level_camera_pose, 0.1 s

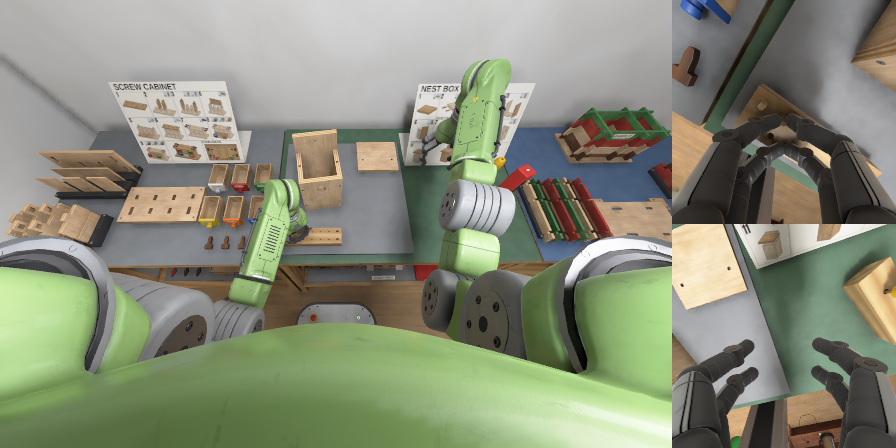R 326 567 490, -1 100 0, 97 1 -25, 64, tips 18 -40 146, 18 40 146, -18 40 146, -18 -39 146. L -135 725 297, 0 100 0, 82 0 58, 3, tips 19 9 147, 18 -11 146, -18 -5 146, -18 7 146. Base. Head 0 65. Camera 781, 0 91 42, 100 0 0
R582642373499600500597501475064t500500500i500500500m500500500r500500500 L466681324500600500582500558003t500500500i500500500m500500500r500500500 B500500500 E500500

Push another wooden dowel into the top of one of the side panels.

L466681324500600500582500558000t500493497i500511496m500510496r500492496
